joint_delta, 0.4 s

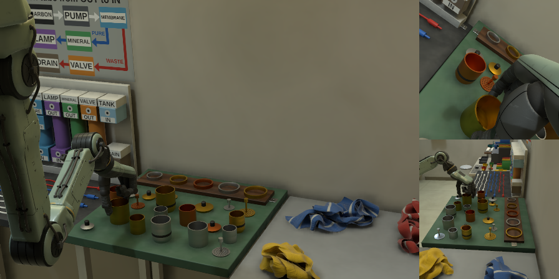R joints -28 -1 116 -10 -79 16, 512 206 56, 0 0 -100, 98 18 0, 39, tips 19 16 149, 19 96 150, 8 52 90, -13 48 80. Torso joints 672. Base. Camera -595 -1107 895, 71 61 -36, 64 -77 -4

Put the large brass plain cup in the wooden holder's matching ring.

R500502505500494499482t500506500i500493500m500500498r500500499 B500500500
